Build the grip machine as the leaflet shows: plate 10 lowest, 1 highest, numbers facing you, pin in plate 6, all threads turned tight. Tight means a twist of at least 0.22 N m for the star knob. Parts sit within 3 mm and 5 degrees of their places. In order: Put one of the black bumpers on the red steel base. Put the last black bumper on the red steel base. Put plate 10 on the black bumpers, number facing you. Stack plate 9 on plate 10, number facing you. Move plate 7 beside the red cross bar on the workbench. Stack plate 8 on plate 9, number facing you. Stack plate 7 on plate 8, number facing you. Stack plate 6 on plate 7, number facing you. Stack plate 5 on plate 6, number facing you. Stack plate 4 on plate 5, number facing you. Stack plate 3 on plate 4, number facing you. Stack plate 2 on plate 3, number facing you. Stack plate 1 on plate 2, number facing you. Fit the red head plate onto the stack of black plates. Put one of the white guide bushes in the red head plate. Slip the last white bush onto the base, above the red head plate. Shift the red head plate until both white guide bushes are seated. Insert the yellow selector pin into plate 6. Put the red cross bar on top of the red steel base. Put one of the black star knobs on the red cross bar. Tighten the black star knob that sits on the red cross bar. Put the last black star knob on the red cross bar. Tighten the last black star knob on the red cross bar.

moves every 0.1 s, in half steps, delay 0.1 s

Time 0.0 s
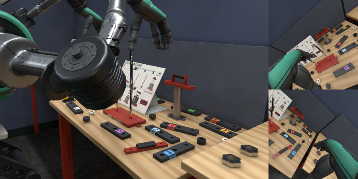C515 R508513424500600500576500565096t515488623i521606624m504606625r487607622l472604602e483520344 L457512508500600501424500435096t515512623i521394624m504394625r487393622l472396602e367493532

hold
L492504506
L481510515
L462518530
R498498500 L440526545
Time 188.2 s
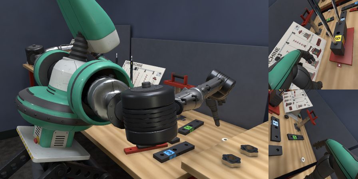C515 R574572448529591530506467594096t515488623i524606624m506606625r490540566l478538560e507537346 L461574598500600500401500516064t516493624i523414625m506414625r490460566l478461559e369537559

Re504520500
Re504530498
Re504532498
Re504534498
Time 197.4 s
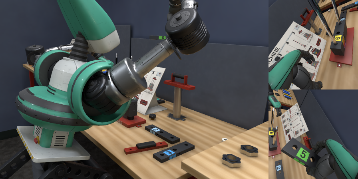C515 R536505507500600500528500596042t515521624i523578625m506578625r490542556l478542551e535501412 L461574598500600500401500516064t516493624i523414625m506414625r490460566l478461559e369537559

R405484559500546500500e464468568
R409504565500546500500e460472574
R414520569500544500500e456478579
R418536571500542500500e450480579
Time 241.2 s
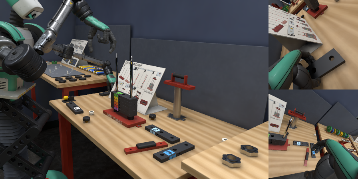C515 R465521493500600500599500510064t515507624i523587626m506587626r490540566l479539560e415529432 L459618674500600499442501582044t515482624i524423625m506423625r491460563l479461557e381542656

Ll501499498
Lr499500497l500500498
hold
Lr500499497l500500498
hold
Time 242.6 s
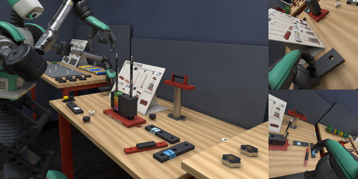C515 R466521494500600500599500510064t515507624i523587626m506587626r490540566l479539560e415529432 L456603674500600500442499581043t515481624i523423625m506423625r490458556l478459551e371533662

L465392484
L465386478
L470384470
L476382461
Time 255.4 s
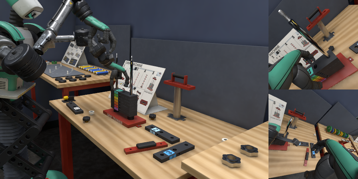C515 R465521493500600500599500510064t515507624i523587626m506587626r490540566l479539560e414529432 L478571542503600506417506445065t515493625i524413625m507414626r490460566l479461560e423513605

L414470531498530502500
L411470561498540502500
L415470585498550504500
L425474598498556504500
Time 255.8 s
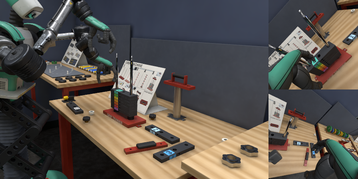C515 R465521493500600500599500510064t515507624i523587626m506587626r490540566l479539560e414529432 L460565549504600504406505466065t515493625i524413625m507414626r490460566l479461560e415509627

L444480603498560504500e382500653
L462486604498562504500e363508636
L481498599498562504500
L497512594498558504500
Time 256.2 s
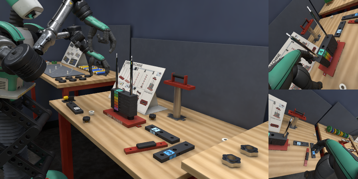C515 R465521493500600500599500510064t515507624i523587626m506587626r490540566l479539560e414529432 L450561571503600502400503509065t515493625i524413625m507414626r490460566l479461560e390511655

L511526586498552504500
L518536579498548502500
L518550573498544502500
L516562569500540500500
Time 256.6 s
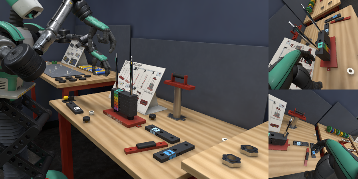C515 R465521493500600500599500510064t515507624i523587626m506587626r490540566l479539560e414529432 L452567587501600500411501545065t515493625i524413625m507414626r490460566l479461560e373517663

L509574564500532500500
L503578558500522500500
L499564546502512500500
L498546530
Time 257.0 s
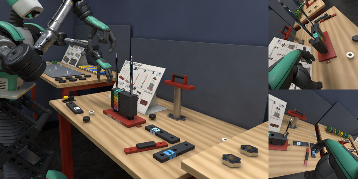C515 R465521493500600500599500510064t515507624i523587626m506587626r490540566l479539560e414529432 L454582600500600499422500562065t515493625i524413625m507414626r490460566l479461560e368521664

L497524514
L498508504500500500500
hold
hold
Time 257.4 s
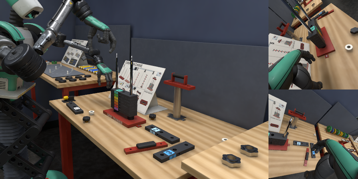C515 R465521493500600500599500510064t515507624i523587626m506587626r490540566l479539560e414529432 L454587603500600500422500563065t515493625i524413625m507414626r490460566l479461560e367521664

hold
R498490500e500496504 L500488498e498494500
R498474500e500484508 L500472498e494488498
R496456500e497470510 L498458500500500498500e492480496
R496448500500500498500e497460510 L498450502e492472496
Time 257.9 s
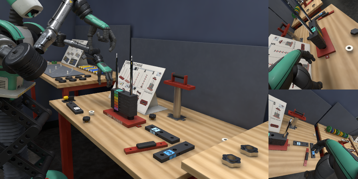C515 R465518493500600500599500510064t515507624i523587626m506587626r490540566l479539560e415525433 L454583603500600500422500563065t515493625i524413625m507414626r490460566l479461560e366519664

R496446500e497460512 L498446500e494472496
R500454500e497462510 L498450498e496472496
R502458500e494462508 L500458500e496472496
R502460500e494462506 L502460500e498472496
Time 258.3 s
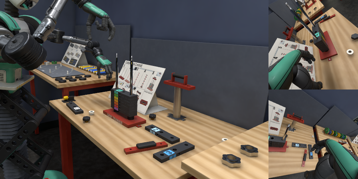C515 R465507493501600500599499510064t515507624i523587626m506587626r490540566l479539560e414517435 L454572603501600500422501563065t515493625i524413625m507414626r490460566l479461560e365513663

R500460500e494462506 L500462500e498472496
R500464500e494464506 L500462500e498474496
R500464500500500502500e496466506 L500464500e498476494
R502464500e496468508 L500464500500500502500e498478494
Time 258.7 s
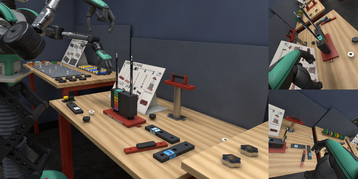C515 R465498493501600500599499510064t515507624i523587626m506587626r490540566l479539560e413509437 L454564603501600500422501563065t515493625i524413625m507414626r490460566l479461560e364508662

R502472500e492472506 L500472500e498480492
R502486500e494486504 Le498494492
R500498500
R500504500
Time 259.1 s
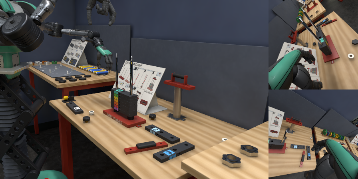C515 R465494493500600500599500510064t515507624i523587626m506587626r490540566l479539560e412506438 L454559603500600500422500563065t515493625i524413625m507414626r490460566l479461560e364506661

hold
hold
hold
L498496500 B501497503
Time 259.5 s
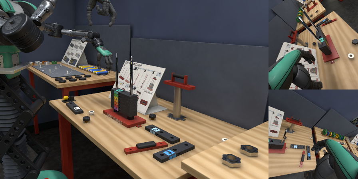C515 R465494493500600500599500510064t515507624i523587626m506587626r490540566l479539560e412506438 L454559603500600500422500563065t515493625i524413625m507414626r490460566l479461560e364506661

B505489510
B510479519
B515470528
B519462537
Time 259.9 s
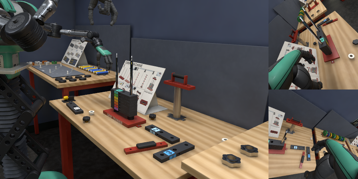C515 R469493494501600499599500514064t515507624i523587626m506587626r490540566l479539560e421506434 L454559602500600499420501560065t515493625i524413625m507414626r490460566l479461560e362506655

B524454544
B527448549
B530443554
B531440558
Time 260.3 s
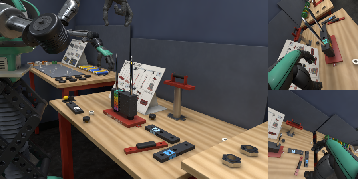C515 R487494491500600500596500527064t515507624i523587626m506587626r490540566l479539560e448506426 L458559597500600500413500549065t515493625i524413625m507414626r490460566l479461560e358506636

B533438559
B533438559
B532440558
B529443554
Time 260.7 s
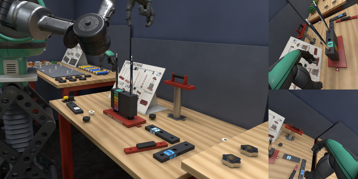C515 R510494492500600500590500543064t515507624i523587626m506587626r490540566l479539560e483506422 L463559591500600500406500533065t515493625i524413625m507414626r490460566l479461560e358506614

B527448549
B524454544
B519462537
B514470528
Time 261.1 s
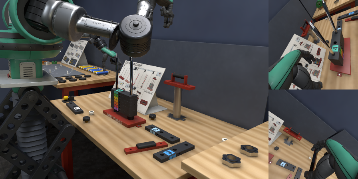C515 R528494496500600500583500555064t515507624i523587626m506587626r490540566l479539560e509506423 L468559588500600500402500520065t515493625i524413625m507414626r490460566l479461560e360506596

B510480518
B505490509
hold
hold
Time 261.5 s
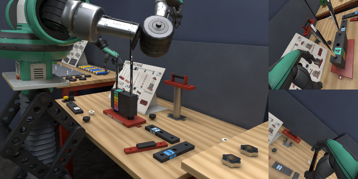C515 R535494498500600500581500559064t515507624i523587626m506587626r490540566l479539560e516506423 L470559587500600500401500515065t515493625i524413625m507414626r490460566l479461560e361506592

hold
hold
hold
R506518492500492500500t500499500e495506474
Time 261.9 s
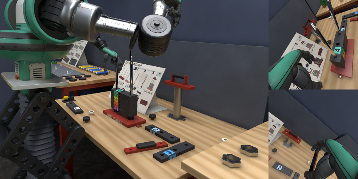C515 R534494498500600500581500559064t515507624i523587626m506587626r490540566l479539560e516506423 L469559587500600500401500515065t515493625i524413625m507414626r490460566l479461560e361506592

R503538486500484500500e489512449
R506570472500472500500e474532421
R510596461500460500500e458542400
R516612455500454500500
